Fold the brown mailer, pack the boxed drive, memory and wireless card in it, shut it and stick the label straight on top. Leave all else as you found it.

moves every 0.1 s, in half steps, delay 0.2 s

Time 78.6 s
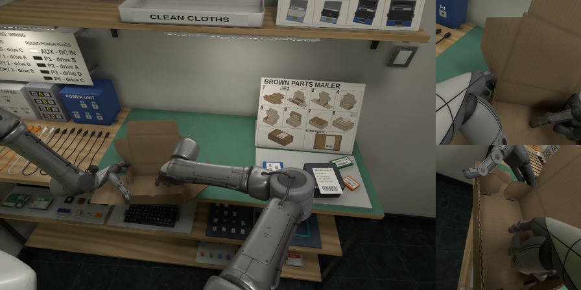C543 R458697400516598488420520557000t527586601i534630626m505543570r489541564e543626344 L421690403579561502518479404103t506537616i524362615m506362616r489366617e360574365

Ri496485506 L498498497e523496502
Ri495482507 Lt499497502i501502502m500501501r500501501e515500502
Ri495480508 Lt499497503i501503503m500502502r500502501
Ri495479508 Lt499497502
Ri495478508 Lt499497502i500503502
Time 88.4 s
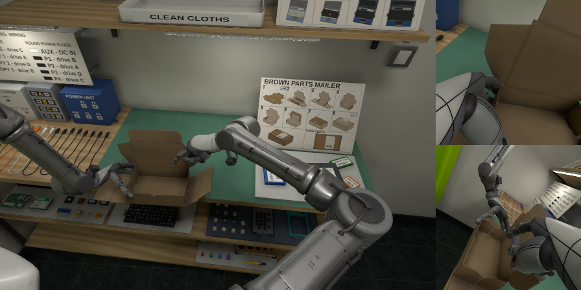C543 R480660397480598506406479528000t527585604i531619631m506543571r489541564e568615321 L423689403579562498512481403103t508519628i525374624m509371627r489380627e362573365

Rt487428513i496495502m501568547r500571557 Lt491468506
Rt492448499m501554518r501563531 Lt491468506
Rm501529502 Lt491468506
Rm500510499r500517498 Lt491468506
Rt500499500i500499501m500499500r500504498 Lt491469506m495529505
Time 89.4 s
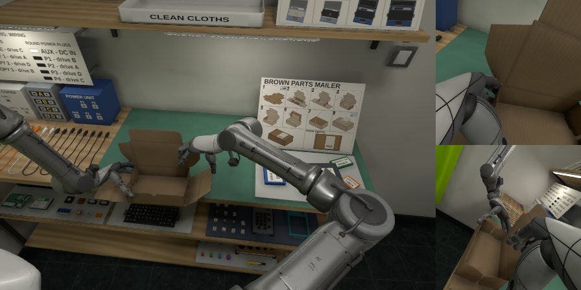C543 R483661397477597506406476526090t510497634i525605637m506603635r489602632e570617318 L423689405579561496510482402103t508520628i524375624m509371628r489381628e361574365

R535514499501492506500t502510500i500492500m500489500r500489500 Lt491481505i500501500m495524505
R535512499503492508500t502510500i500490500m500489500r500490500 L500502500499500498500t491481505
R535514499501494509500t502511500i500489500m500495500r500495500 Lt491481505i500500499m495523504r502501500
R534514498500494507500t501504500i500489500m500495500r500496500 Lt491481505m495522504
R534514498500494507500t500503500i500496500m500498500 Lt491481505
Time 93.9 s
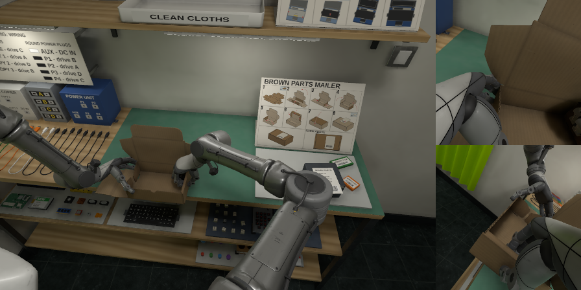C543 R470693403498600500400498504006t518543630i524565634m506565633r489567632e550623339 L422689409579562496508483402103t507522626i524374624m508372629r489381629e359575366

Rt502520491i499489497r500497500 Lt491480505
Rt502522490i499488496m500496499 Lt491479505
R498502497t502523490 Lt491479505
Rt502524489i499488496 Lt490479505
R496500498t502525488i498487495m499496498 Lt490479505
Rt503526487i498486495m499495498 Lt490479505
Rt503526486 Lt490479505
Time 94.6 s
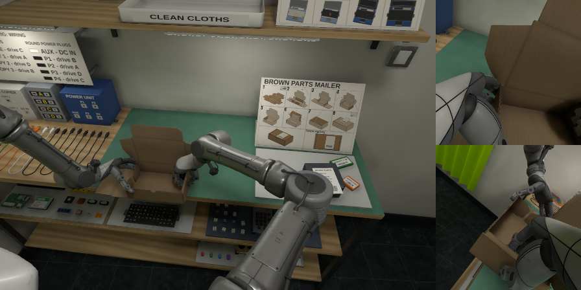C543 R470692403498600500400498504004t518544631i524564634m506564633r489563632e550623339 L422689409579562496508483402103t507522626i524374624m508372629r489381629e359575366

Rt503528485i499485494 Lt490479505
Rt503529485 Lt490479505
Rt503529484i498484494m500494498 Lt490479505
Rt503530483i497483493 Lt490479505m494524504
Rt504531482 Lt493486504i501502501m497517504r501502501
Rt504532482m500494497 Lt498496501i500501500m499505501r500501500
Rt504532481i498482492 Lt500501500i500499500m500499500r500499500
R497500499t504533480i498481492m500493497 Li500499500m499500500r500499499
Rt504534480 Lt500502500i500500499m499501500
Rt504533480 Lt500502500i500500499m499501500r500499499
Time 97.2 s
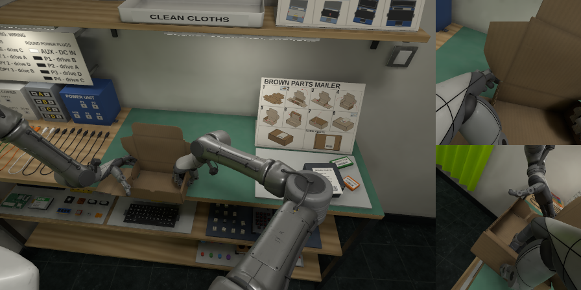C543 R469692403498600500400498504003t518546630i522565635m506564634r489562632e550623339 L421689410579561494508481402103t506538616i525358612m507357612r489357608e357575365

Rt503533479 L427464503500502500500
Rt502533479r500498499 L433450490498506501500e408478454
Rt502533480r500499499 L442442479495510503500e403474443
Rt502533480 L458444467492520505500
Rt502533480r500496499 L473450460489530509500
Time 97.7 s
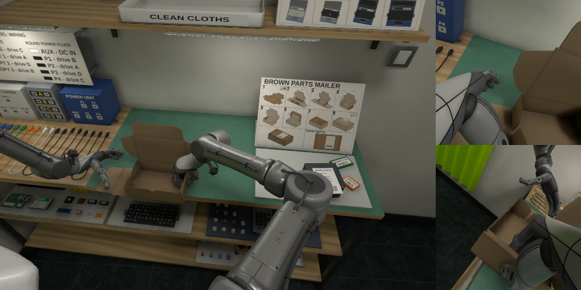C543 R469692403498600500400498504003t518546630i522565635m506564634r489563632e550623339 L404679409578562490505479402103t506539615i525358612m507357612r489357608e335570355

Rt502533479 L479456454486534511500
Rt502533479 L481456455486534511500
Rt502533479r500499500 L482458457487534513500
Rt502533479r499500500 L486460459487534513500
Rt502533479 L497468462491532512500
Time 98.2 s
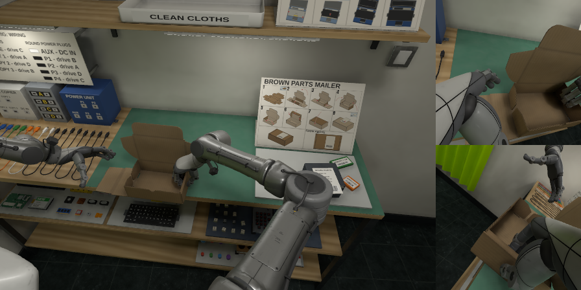C543 R469692403498600500400498504003t518546630i522565635m506564634r489562632e550624339 L397668398565566463481468407103t506539615i525358612m507357612r489357608e312573340

Rt502533479 L510476463497528511500
Rt502533479i500479491r501499500 L524484466513518513500
Rt501533479 L530490472526508512500e528452499
Rt501533479 L529496479528504511500e534448502
Rt501533480i497480492r500501500 L530500477522504505500
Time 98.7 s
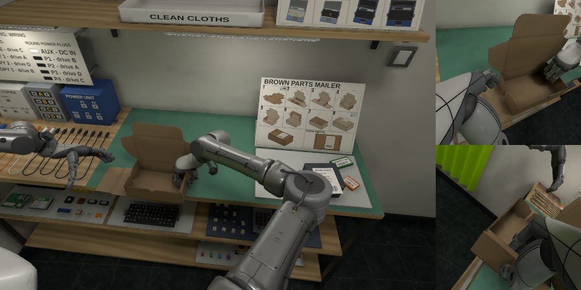C543 R469692403498600500400498504003t518546630i525565635m507564634r489563632e550623339 L398663390549576457468469410103t506539615i525358612m507357612r489357608e311570336

Rt501533479 L530502477517506504500e505504508
Rt501533479r500499499 L537506472519506504500e478550509
Rt501533480r500496498 L542508474529504508500e460586511
Rt501533480r500495498 L548508475536504508500e467594518
Rt501533479r500494498 L549506477538502507500e488578526
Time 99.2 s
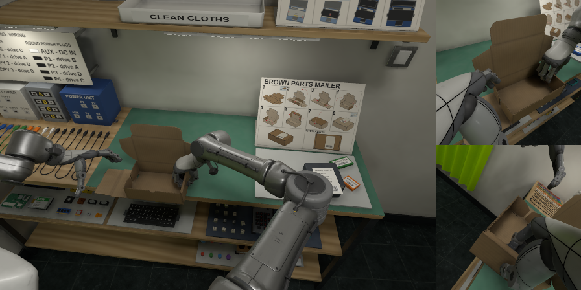C543 R469692403498600500400498504003t518546630i525565635m507565634r489564632e550623339 L407665385541586471465485407103t506539615i525358612m507357612r489357608e309575337

Rt501533479 L553508476538504507500e509562537
Rt501533479r500496499 L555510475536504508500e521554546
Rt501533479r500497499 L544508480530504507500e524542542
Rt501533479 L523502488
Rt501533479
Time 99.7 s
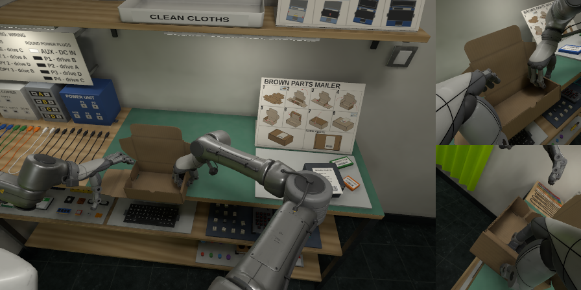C543 R469692403498600500400498504003t518546630i525565635m507565634r488563632e550623339 L419667380534594499462512408103t506539615i525358612m507357612r489357608e311590346

Rt501533479r500497499
Rt501533479
Rt501533479 Lt500498502i500499499
Rt501533479 Lt502477514i501496498m500497501r499499500
Rt501533479 Lt509433522i502493497m499489502r498499502
Rt501533479 Lt517393508i503493497m499482499r496493501
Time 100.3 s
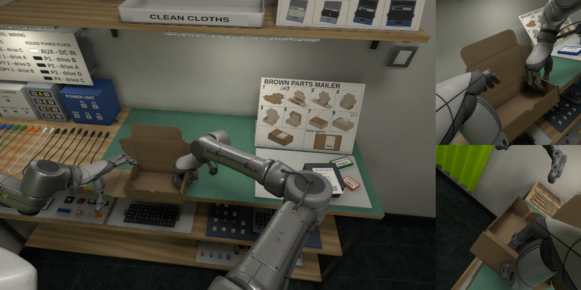C543 R469692403498600500400498504003t518546630i525565635m507565634r488563632e550623339 L420667380534594500462514409103t506538616i525357612m507357612r489357608e311591347

Rt501533479r500498499 Lt520388481i503493495m498482496r494489497
Rt501533479 Lt516421469r494489495
Rt501533479r500497499 Li501496497m499498500r496495497
Rt501533479r500496499 Li500500501m500504504r499501502
Rt501533479 Lt501498497i501509509m500522517r500510510
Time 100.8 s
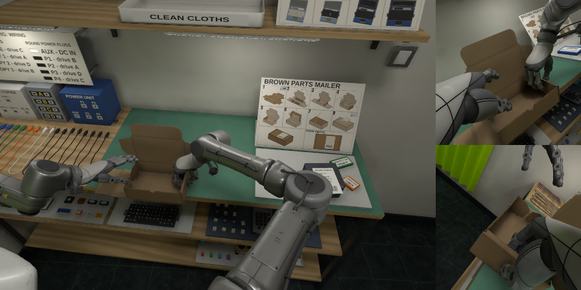C543 R469692403498600500400498504003t518546630i525565635m507565634r488564632e550623339 L420667380534594500462514408050t527407613i529347605m505334609r482344605e311591347

Rt501533479r501497499 Lt500502497i502516515m500583521r503554525
Rt501533479i497479491r501498500 Lt499511497i502528521m501614480r507602501
Rt501533479 Lt498512496i502522515m501592443r507600456
Rt501533479r500498500 Lt499510499m501540443r504558437
Rt501533479r500501500 Lt499506499i500510505r501515457
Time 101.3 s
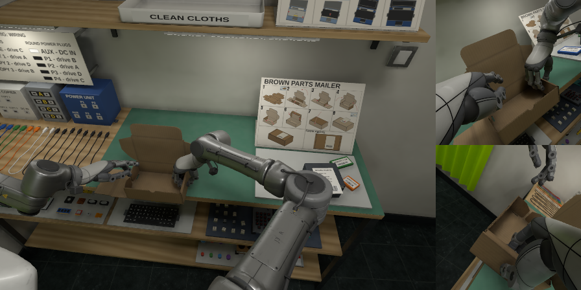C543 R469692403498600500400498504003t518546630i525565635m507565634r489564632e550623339 L420667380534594500462514408000t529405603i531368624m505440617r488426624e311591347

Rt501533478r500502500 Lt500503498m500500493r501501486
Rt501533478r500501500 Lt500502500m500500497r500500494
R501500502t501533480r500494497 L516502499t500501500i500501500
R502500511t501533480r500492497 L549508503501500502500t500501502m500500497r500499497
R502500518t501533479 L575514507502498503500t500501501
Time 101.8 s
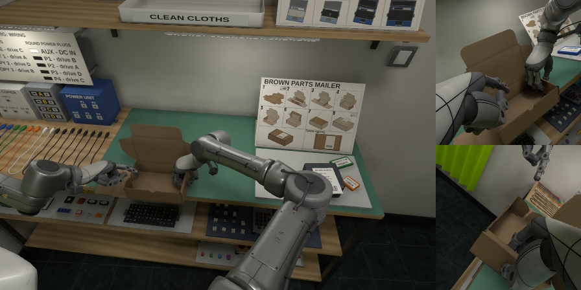C543 R469692403498600500400498504003t518546630i525566635m507565634r489565633e550623339 L420667380534594500462514408000t527414601i531382631m505457575r489460565e312591348

R504500521500498500500t501533479 L586516510503498505500e592512568
R503500517t501533479r500494498 L586516510m501500497e596510560
Rt501533479r500495498 L585514508502498503500e595510554
R500500500501500497500t501533479 L584514506502498503500e598514547
Rt501533479 L584514506504498502500e596514541
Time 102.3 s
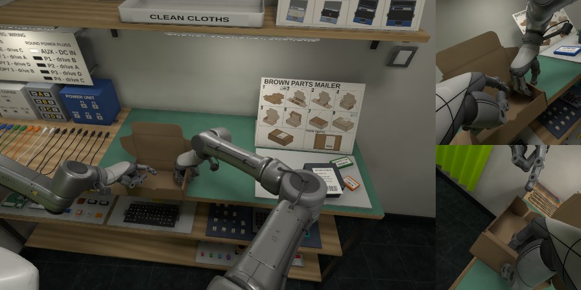C543 R470692408497600500400497503003t518546630i525565635m507565634r489564632e547625341 L439672382531595501463513408000t527414602i531381631m506457573r489459564e334594363

Rt501533479 L569512504m500500497
Rt501533479 L536506501
Rt501533478
Rt501533478
Rt501534478 L496498498500500500500m500500498
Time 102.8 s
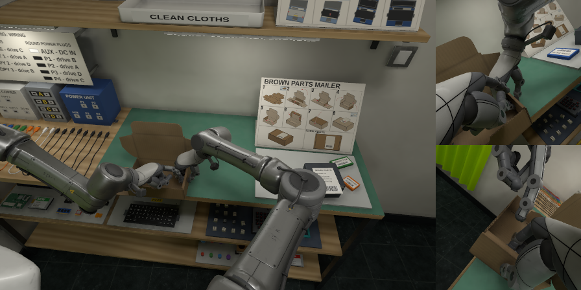C543 R470692408498600500400498503003t518546630i525565635m507565634r489564632e547624341 L455675384529596503463514408000t527414602i531381631m506457571r489459564e349596369

Rt501534478 L499498498
Rt501534478
Rt501534478m499491496 L505516497
Rt501534478 L516552495500498500500
Rt501534478 L520574495500496500500e534564517
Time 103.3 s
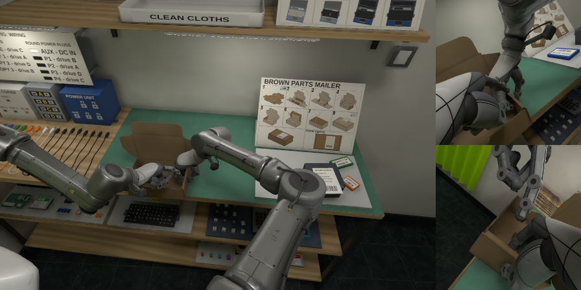C543 R470692408498600500400498503003t518546630i525565635m507565634r489564632e547624341 L455675384529596503463514408000t527414602i531381631m505456571r489459564e349596369

Rt501534478 L510560494e522552510
Rt501534478r500496499 L500534493
Rt501534479
Rt501534479
Rt501534479r500497499 Li497504502
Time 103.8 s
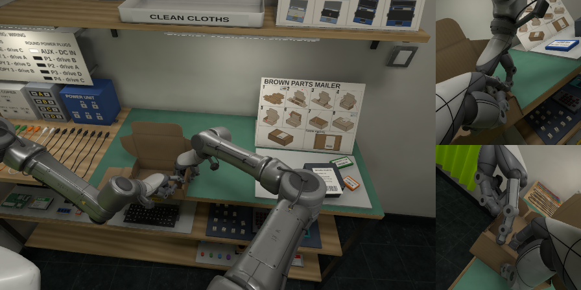C543 R470692407498600500400498503003t518546630i525565635m506565634r489564632e547624341 L458687383530595504465515408000t527414602i533377629m505456571r489459564e354608371

Rt501534479 L497506499
Rt499529483i497482493m500493497r500498499 L497508499i496505503
Rt498523488i498486495m500495499 L493514497i496506503
Rt497519491i498488496m500496499r500499500 L491520496i495507503
Rt497516493i499489497m500497499r500498500 L489524497
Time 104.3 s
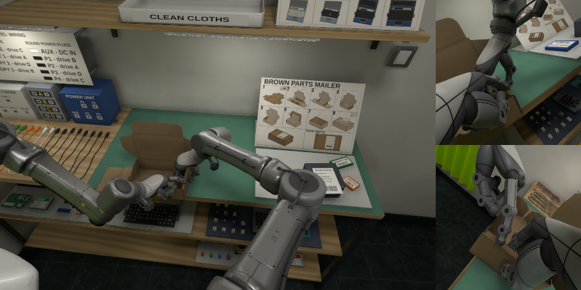C543 R470692407498600500400498503003t518546630i525565635m506565634r489564632e547624341 L458687383530595505465516408000t527414602i534376629m505456571r489459564e353609371

Rt497514494i499490497 L491524496
R500500500t497512495i499491497m500497499r500499500 Li492515507
Rt497512495r500501500 Li491517508
Rt497511495i499492497m500498499 Li491519508
Rt497510496 Li490519508
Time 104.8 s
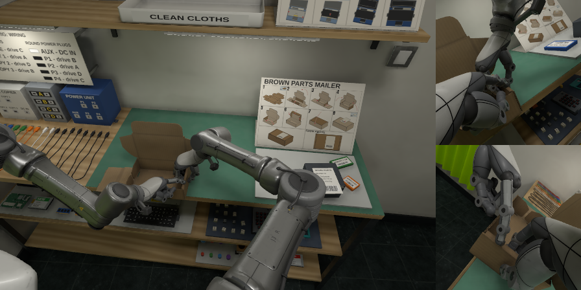C543 R470692407498600500400498503005t518545631i525566635m506565635r489565633e547625341 L457689382531595507464518408000t527414602i536371626m505456571r489459564e352612371

Rt497509496i499493497m500498499r500495498 Li490520508
Rt497510496i499491497m500496499r500494498 Li489521508
Rt497510496r500495498 Li489523508
Rt497509497i499491498r500496499 L493518500i489524509
R500502500t497507498i499492498r500497499 L491528496i489526509
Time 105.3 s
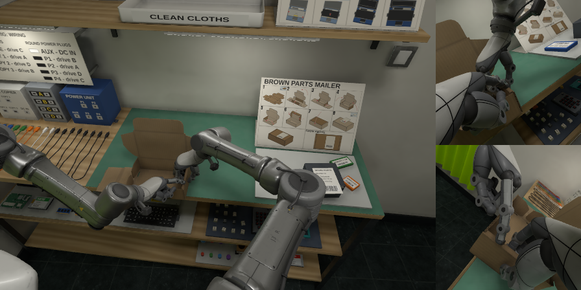C543 R470693407498600500400498503005t518545630i525566635m507566635r489564632e547625341 L457689382532595507465519408000t527414602i534372627m505456571r489459564e352612371

R500506500t497507498i499493498m500497499 L487540494i489527509
Rt497506498 L487542494i489525509
Rt498505498 Li488530510
Rt498505498 Li487533511
Rt498505498i499494498m499498499r500498499 Li487535511
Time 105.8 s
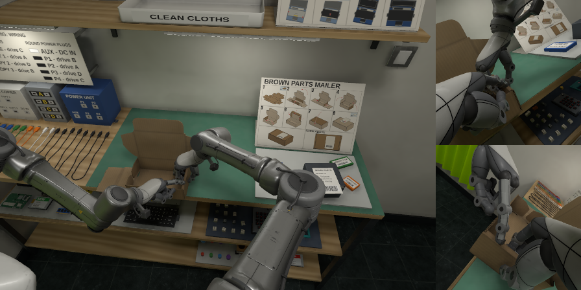C543 R470693407498600500400498503005t518544631i525566635m507566635r489564632e546625341 L456690381533594509464521409000t527414602i535368625m505456571r489459564e350615371

Rt498505498 Li487536511
Rt498505498 Li487538511
Rt498505499r500499500 Li486539511
Rt498507497i500493498m500497499 L492528498i486540511
Rt499516493i499488496m500495498r500498499 L497516502e519470507
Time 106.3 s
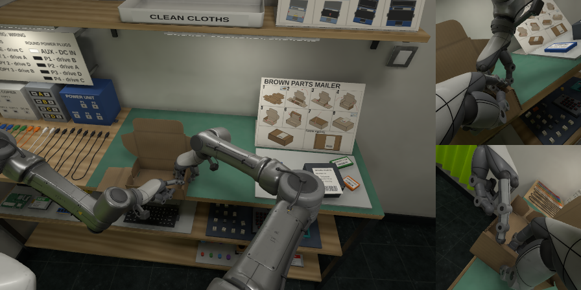C543 R470693407498600500400498503006t518544631i524566635m506566635r489564632e546625341 L456690382534594510464522409000t527414602i535370625m505456571r489459564e350616371

Rt500521490i498485495m500493497r500496499 L503498505
Rt500520491 L507486507i487539509
Rt500520491r500497499 L510476505i492534506
Rt500521491r500497499 L503450505491500508500i499517503e511432498
Rt500521490 L489418505495504508500i502495499e486408490
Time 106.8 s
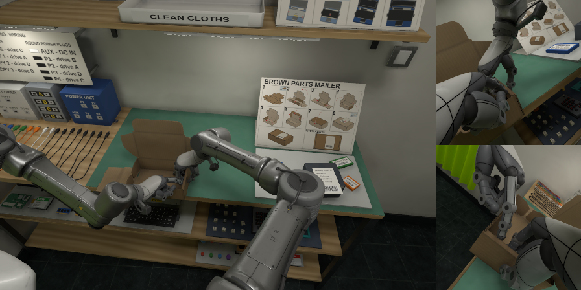C543 R470693408498600500400498503004t518545631i524565635m506565634r489564632e546625341 L457688383531595506465518408000t527414602i521401635m505456571r489459564e353609371

Rt500521490 L456430509497514511500i507486498e457408477
R500502496t500521490 L427458519499524517500i508482497e435420467
R497502483500502500500t500521490 L408482527499532522500i508483496e428432460
R495502470500504500500t500521490 L402488528499534522500e435434456
R497502473t500521490 L404488527499532522500e446432456
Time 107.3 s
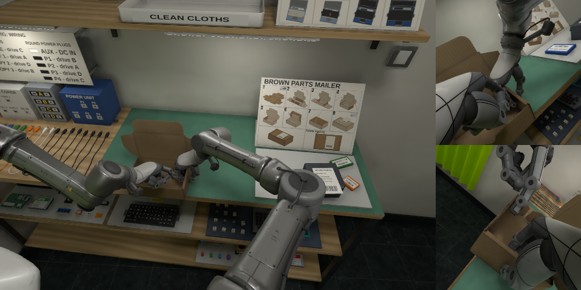C543 R470693407498600500400498503004t518545631i524565635m506565634r489564632e547625341 L447674387522598501453512413000t527415602i528389634m505456570r489459564e342589365

Rt500521490r500498500 L404488527501532521500e461430456
R500502496t500521489 L404490527501532521500e476430458
Rt500521489i499484494 L404494527501532521500e480440461
Rt500521490r500499500 L403500523502534515500e463472464
Rt500521490 L405508517507536507500
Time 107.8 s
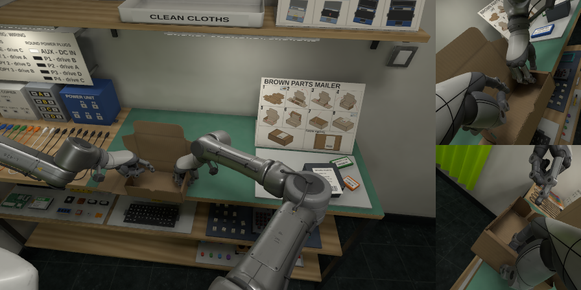C543 R470693404498600500400498505004t518545631i524566635m506565634r489563633e550624339 L422672394504600498428501430000t527415602i531382631m505456570r489459564e330572353

Rt500521490r499500500 L404516513512536500500
Rt500521489i497485494m500494498 L403522511512534497500
Rt500522489 L404524508511536495500
Rt500522489r501500500 L407526506513534494500
Rt500522489 L416538494516522492500
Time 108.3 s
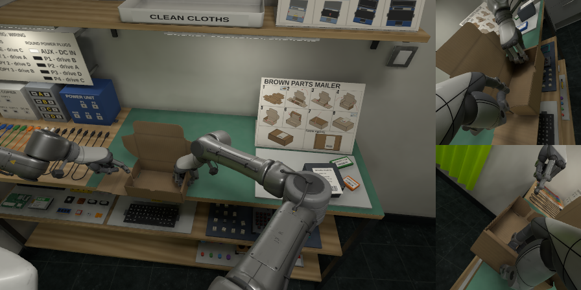C543 R470693404498600500400498505004t518545631i525566635m506565634r488564633e550624339 L397675399502600507410504456000t527415602i531382631m505456570r489459564e316573343

Rt500521489 L427554477518508491500
Rt500521489i498484494r500499500 L446554470515498490500
Rt500521489 L464542473512492493500
Rt500522489 L477536474512492493500
Rt500522489r500501500 L480536475512492493500
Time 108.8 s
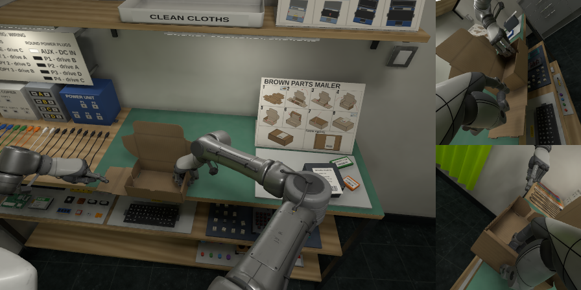C543 R469693404498600500400498505004t518545631i524566635m506565635r489564633e550624339 L379686396510598520406516469000t527415602i531382631m505456570r489459564e296593330

Rt500521489 L479530478510492494500
Rt500521489 L487516487
Rt499520491i499485495m500495499r500494497
Rt499520491r500493497
Rt499520491m500495498 L503500498
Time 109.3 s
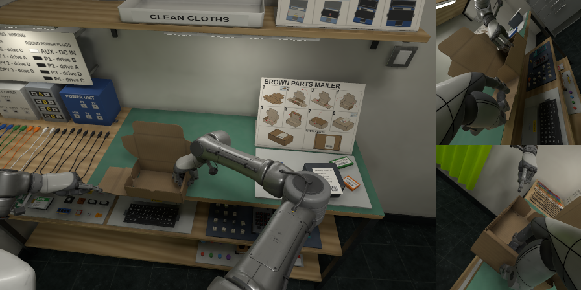C543 R469693404498600500400498505004t518545630i524566635m506565635r489565633e549624339 L374693392513595527409522465000t527415602i531382631m505456570r489459564e288608320

Rt500521490r500496499 L501504494502496499500
R501502497t500521490 L498514485505490497500
R501502497500498500500t500521490 L495524477508484495500
R501502494t500521490i497485494r500497499 L491528475511482495500e482588448
R501502494502496499500t500521490 L490538476511482495500
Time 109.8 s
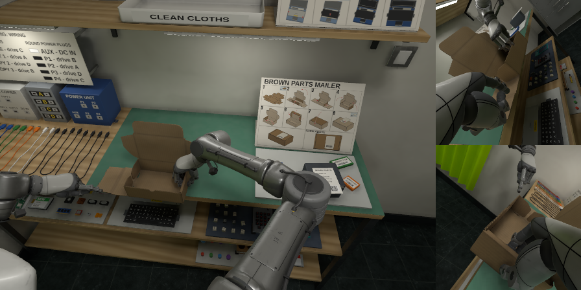C543 R469693404498600500400498505004t518545631i526565635m507564635r489563632e549624339 L374695390513595530411524462000t527415602i531382631m505456570r489459564e285617314

R501502494t500521490r500498499 L491550478511482495500
Rt500521490 L491560489508486497500
Rt500522490 L495562503
Rt500522490 L505540527502498499500
Rt500522490 L511508548
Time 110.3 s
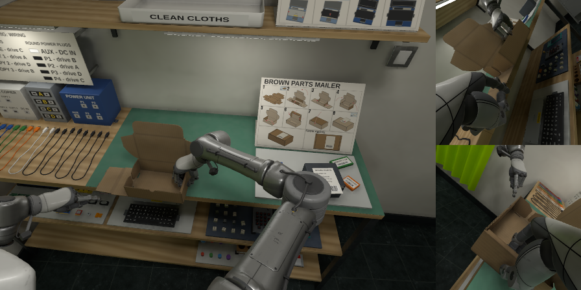C543 R469693403498600501400498503004t518545631i524566635m507564635r489563632e549624339 L371707387511592539418531452000t527415602i531382631m505456570r489459564e284639303

Rt500522489 L511468545500506496500
R501502497500498500500t500522489 L506438529497514488500
Rt500522489 L507424519494522483500
Rt499522489m499495498 L516426518491528482500i500499500
R501502497t500522489r500499500 L529434524489532483500e521430567
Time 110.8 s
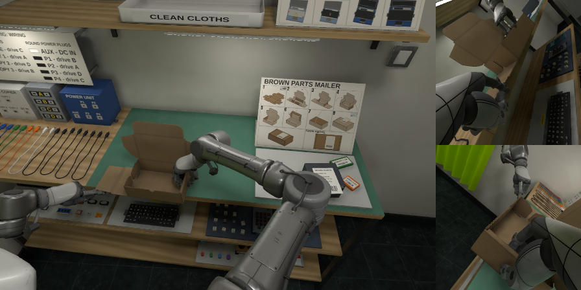C543 R469693403498600500400498503004t518545631i524566635m507564635r489562632e549624339 L373703396519591537417535456000t527415602i531382631m505456570r489459564e285632311

Rt500522489i499484494m500495498 L539442532490534485500i500498499e531452573
Rt500523489 L551452532488534489500i500497499
Rt500522490i499485495m500497500r500497498 L558456530485534491500
Rt500523489m500498500 L568462526485534495500
Rt500524489r500497499 L574468524486534500500i501496498
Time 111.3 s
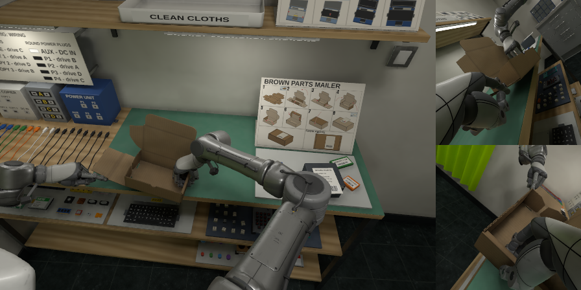C543 R469693403498600500400498503005t517543632i525565635m506563634r489561632e549624339 L383688402539590520413543477000t527415602i531383632m505456570r489459564e293619329

Rt500524488 L584480521490530506500
Rt500524488r500499500 L588490516494526513500
Rt501525488i498487496m500497499r500499500 L566494508497518511500
Rt501527488i498489497 Li500495498
Rt501528488 L477498500501504497500i500492497
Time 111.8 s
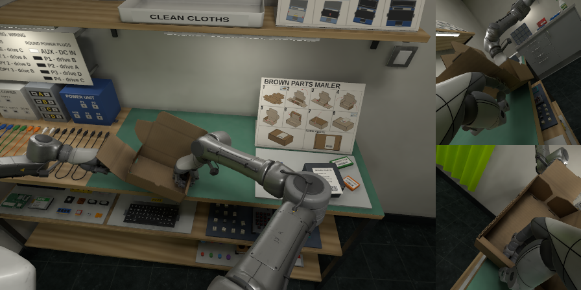C543 R470694403497600500400497503008t517539632i525563634m506564635r489559631e550625339 L402683408539592501408539498000t527415602i531385632m505456570r489459564e309615348

Rt501528488r501500500 L430504506501504490500i500491497
Rt501527488i499489496 L406518512499506487500i500491497
Rt501526488r500498500 L406534512499506487500i500494498
R502502499500500496500t501526488r500497499 L412544510500506488500
Rt501525488m500496498 L415540508i500498499
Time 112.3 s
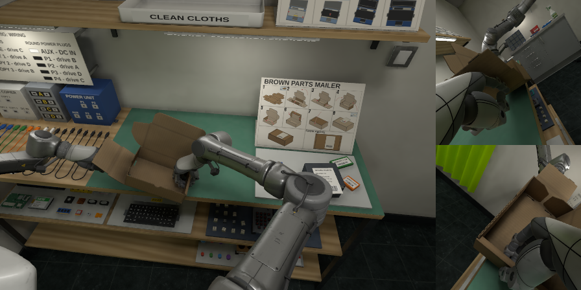C543 R469693403497600500400497503006t517542632i524564635m507564635r489561631e550624339 L389685410545590499411545502000t527415602i531378630m505456570r489459564e306620345

Rt501524488r500497499 L424512503499496503500i500502500
Rt501523488i498486495 L433478495499490510500i500505501
Rt501523489r500496499 L462448481499482517500i500505502
Rt501522489e497504502 L492434468498474520500e460422454
Rt501522489 L512428462498470520500i500501501e464416449
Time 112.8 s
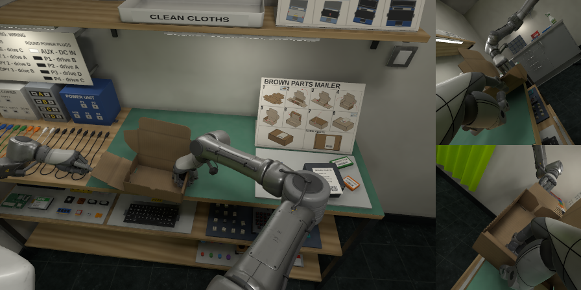C543 R469693403498600500400498502005t518545631i525566635m507565635r489562632e549624339 L370688411545589500411545500000t527415602i531380630m505456570r489459564e300618338

R502502496t501522489r500497499 L518428461497470518500
Rt501522489 L514448473499480513500
Rt501523489 L506476487
Rt501523489
Rt501523489 Li500498499
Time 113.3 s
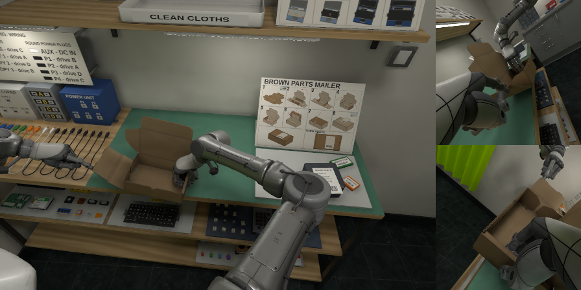C543 R469693403498600500400498503005t518544631i524566635m507565635r489562632e549624339 L371673403530595507407531479000t527415602i531383632m505456570r489459564e293602328

Rt501522489
Rt501521489
Rt501521489 Lt499502502i500501500
Rt501521490r500496498 Lt496515515i498502501m500504509r500502505
Rt501521490 Lt489546532i496504503m500491540r499501530
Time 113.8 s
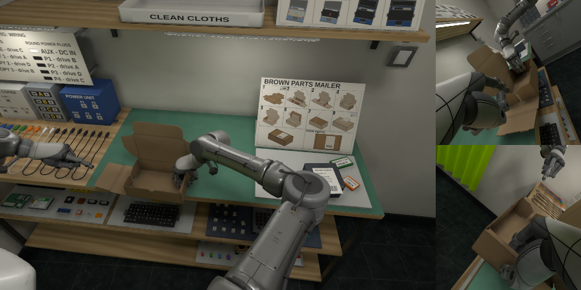C543 R469693403498600500400498503004t518546630i524567635m507565635r489562632e549624339 L371673404530595507407531479000t527415602i531381631m505456570r489459564e293602328

Rt501521490 Lt485575531i495506504m501455561r499479558
Rt501521490r500495498 Lt486573517i496505503m501431553r499442560
Rt501521490r500494498 Lt491554500m501441525r500435537
Rt501521490 Lt496528496m501469504r501454511
Rt501521490r500495498 Lm500489500r501479499
